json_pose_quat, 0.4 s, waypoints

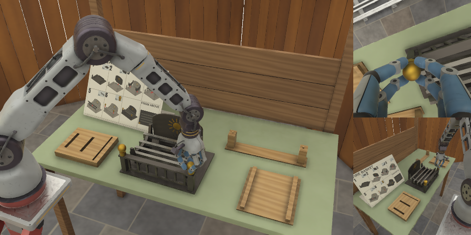R 561 -465 133, 0 0 -100, 32 95 0, 10, tips 19 -14 146, 18 12 146, -18 13 145, -18 -13 146. Base. Camera -332 -814 1057, 74 33 -59, 38 -92 -4
{"arm": {"position": [0.561, -0.465, 0.133], "rotation": [0.000, 0.163, 0.987, 0.001], "gripper": 0.010, "thumb": [0.019, -0.014, 0.146], "index": [0.018, 0.012, 0.146], "middle": [-0.018, 0.013, 0.145], "ring": [-0.018, -0.013, 0.146]}, "base": [0.000, 0.000, 0.000]}

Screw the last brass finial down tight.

{"arm": {"rotation": [0.001, 0.604, 0.797, 0.001], "gripper": 0.000, "thumb": [0.019, -0.002, 0.141], "index": [0.018, -0.006, 0.137], "middle": [-0.018, -0.004, 0.138], "ring": [-0.018, 0.005, 0.138]}}
